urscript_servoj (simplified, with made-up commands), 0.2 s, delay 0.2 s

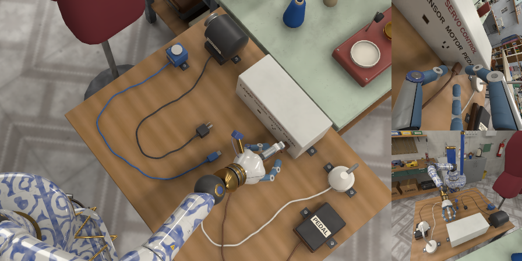R joints 54 71 69 89 -122 18 123, 782 -88 71, 85 17 -49, 39 -83 39, 41, tips 0 -29 147, 24 13 147, -26 15 147. Torso joints 451. Base. Camera 423 -347 1397, 14 29 -95, 90 -43 0
servoj([0.9437, 1.2323, 1.2006, 1.5474, -2.1216, 0.3107, 2.1396])
rq_move(181)
set_thumb([0.000, -0.029, 0.147])
set_index([0.024, 0.013, 0.147])
set_middle([-0.026, 0.015, 0.147])
set_torso([0.451])
set_base([0.000, 0.000, 0.0000])

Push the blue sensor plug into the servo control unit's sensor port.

servoj([1.0867, 1.1810, 1.3302, 1.8083, -2.2204, 0.4615, 2.2682])
rq_move(182)
set_thumb([0.000, -0.028, 0.147])
set_index([0.024, 0.014, 0.147])
set_middle([-0.025, 0.015, 0.147])
set_base([0.000, 0.000, -0.0001])
